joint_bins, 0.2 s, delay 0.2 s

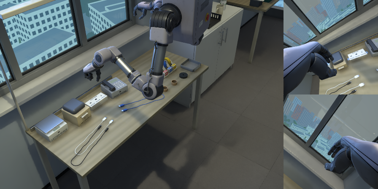R joints -2 16 135 6 -65 12, 499 -310 501, 50 0 -87, 87 0 50, 28, tips 15 25 124, 22 68 126, 5 68 125, -11 40 66, -27 38 60. L joints -5 19 126 15 -81 14, 439 323 370, 2 -5 -100, -100 -2 -2, 29, tips 15 -25 124, 22 -69 126, 5 -69 125, -11 -40 66, -27 -38 60. Torso joints 686. Base. Camera -527 1377 1339, 41 -67 -62, -87 -49 -4

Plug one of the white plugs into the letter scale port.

128 128 128 128 128 128 75 128 128 128 128 128 128 128 128 128 128 128 128 128 128 128 128 128 128 128 128 128 79 128 128 128 128 128 128 128 128 128 128 128 128 128 128 128 128 128 128 127
